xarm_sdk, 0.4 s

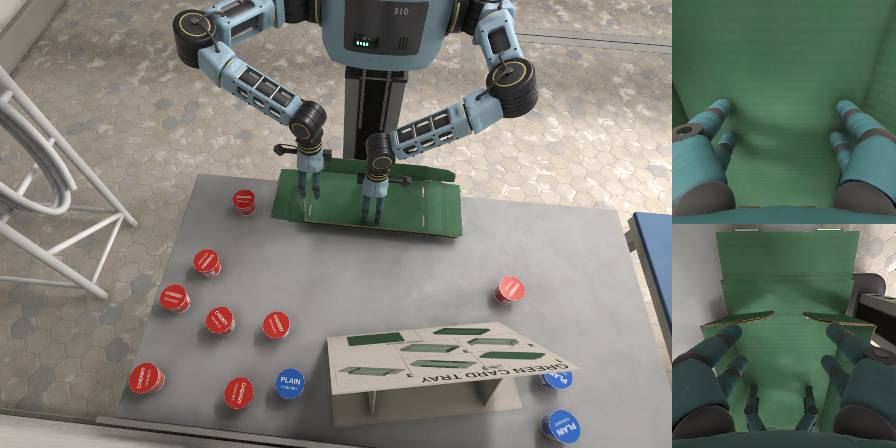R 409 -151 939, 0 0 -100, -100 0 0, 80, tips 19 -48 131, 19 48 131, -19 48 131, -19 -48 131. L 416 19 865, 0 0 -100, 100 -1 0, 100, tips 19 58 131, 19 -58 131, -19 -58 131, -19 58 131. Base. Camera 1021 -24 1799, -49 -5 -87, -11 99 1
right.set_servo_cartesian([409.5, -151.3, 939.1, -179.9, -0.1, -89.8])
right.set_gripper_position(610)
right.move_thumb(18.6, -48.0, 130.9)
right.move_index(18.6, 48.3, 131.3)
right.move_middle(-18.6, 48.1, 131.0)
right.move_ring(-18.6, -48.1, 131.0)
left.set_servo_cartesian([416.1, 19.2, 865.3, 179.9, 0.0, 89.4])
left.set_gripper_position(758)
left.move_thumb(18.6, 57.9, 131.0)
left.move_index(18.6, -57.9, 130.9)
left.move_middle(-18.6, -58.2, 130.8)
left.move_ring(-18.6, 58.1, 131.1)
base.move(0.0, 0.0, 0.0)

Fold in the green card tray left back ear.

right.set_servo_cartesian([420.8, -134.2, 936.4, -178.0, -0.3, -89.8])
right.set_gripper_position(640)
right.move_thumb(18.6, -50.0, 130.9)
right.move_index(18.6, 50.3, 131.3)
right.move_middle(-18.6, 50.1, 131.0)
right.move_ring(-18.6, -50.1, 131.0)
left.set_servo_cartesian([416.8, 21.5, 873.8, 179.2, 0.1, 89.4])
left.set_gripper_position(728)
left.move_thumb(18.6, 57.6, 130.8)
left.move_index(18.6, -54.8, 131.9)
left.move_middle(-18.6, -57.2, 131.8)
left.move_ring(-18.6, 58.1, 131.3)
base.move(-0.1, 0.0, 0.0)
